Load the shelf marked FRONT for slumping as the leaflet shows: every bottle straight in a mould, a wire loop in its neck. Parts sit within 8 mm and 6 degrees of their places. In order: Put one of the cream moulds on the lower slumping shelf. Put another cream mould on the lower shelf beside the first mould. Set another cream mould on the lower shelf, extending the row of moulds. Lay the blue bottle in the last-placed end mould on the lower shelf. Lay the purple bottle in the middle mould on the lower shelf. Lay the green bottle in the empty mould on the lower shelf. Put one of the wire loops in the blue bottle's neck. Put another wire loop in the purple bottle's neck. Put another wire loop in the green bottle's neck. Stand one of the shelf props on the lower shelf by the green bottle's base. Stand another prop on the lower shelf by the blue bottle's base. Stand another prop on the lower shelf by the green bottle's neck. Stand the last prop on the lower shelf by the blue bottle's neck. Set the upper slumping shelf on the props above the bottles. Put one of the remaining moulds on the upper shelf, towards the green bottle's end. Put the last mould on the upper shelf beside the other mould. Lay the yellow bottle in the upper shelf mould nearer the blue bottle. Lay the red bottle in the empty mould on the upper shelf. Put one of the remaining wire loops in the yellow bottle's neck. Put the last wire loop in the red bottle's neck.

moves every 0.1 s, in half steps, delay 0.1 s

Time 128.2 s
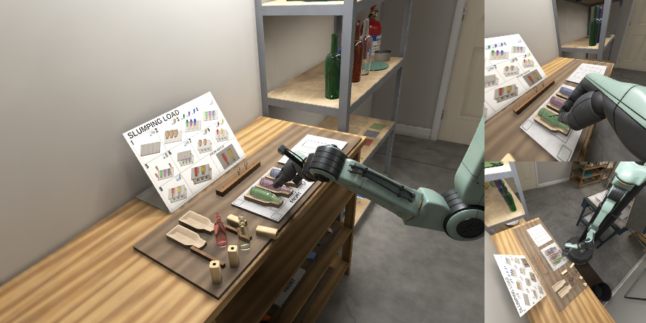C531 R513652467439574528540498592000t519548648i523560650m508553579r486550570e615647407

R537546464516536526500
R533552468515532522500
R520552478512522516500
R510548487508512509500
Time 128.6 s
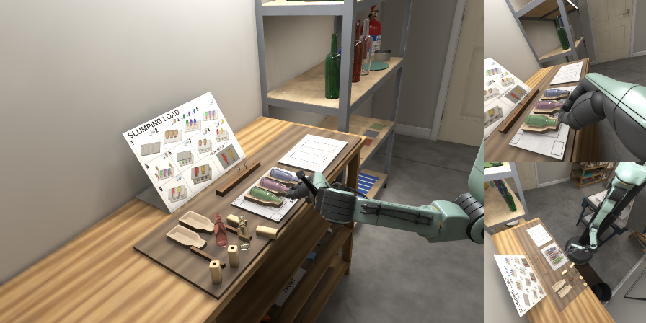C531 R522660461437556553564499577000t520548648i523560650m508553579r486550570e623648405

R504536493503506503500
R501524496
R499516499
R499510499
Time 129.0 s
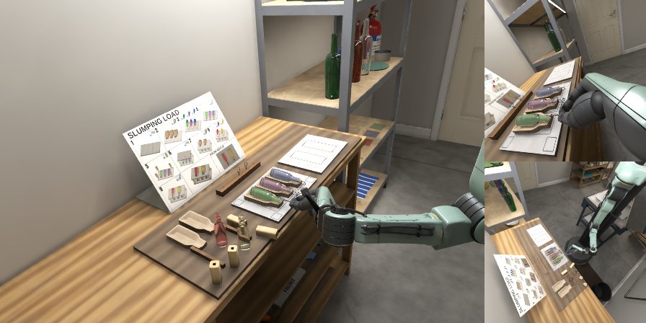C531 R524667460437551559568499573000t520548649i523560650m508553579r486550570e624648405

R497506497
R497506497
hold
hold
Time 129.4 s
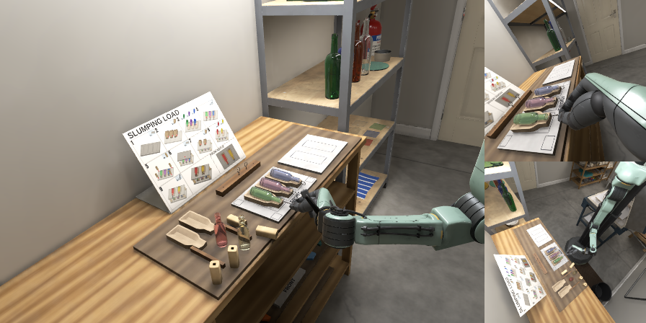C531 R524668460438551559568499573000t520548649i523560650m508553579r486550570e624648405

R491504503500500497500
R483504508497500494500
R477504514
R474504516
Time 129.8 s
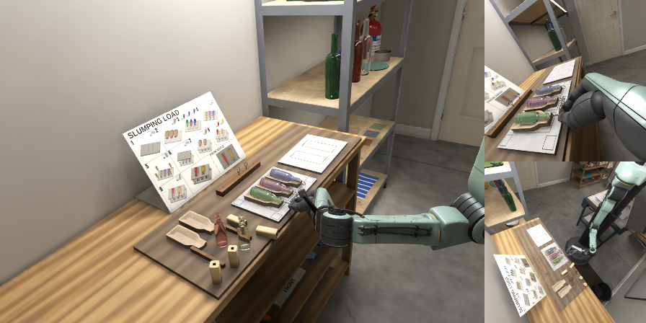C531 R523668461439553558568498573000t520548648i523560650m508553579r486550570e622648405

R477504514
R483506511
R489508505
R493508501
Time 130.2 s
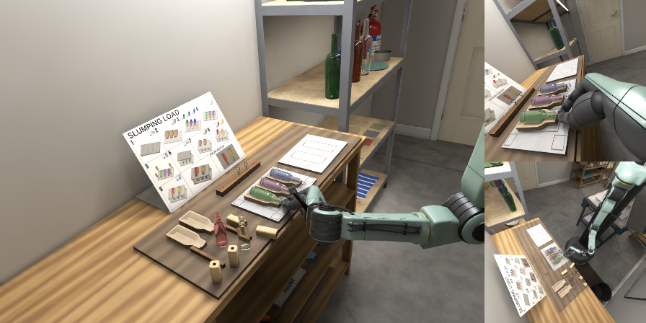C531 R518669464439554558568498573000t520548648i523560650m508553579r486550570e618647405

hold
hold
hold
Rt500503499i500498499
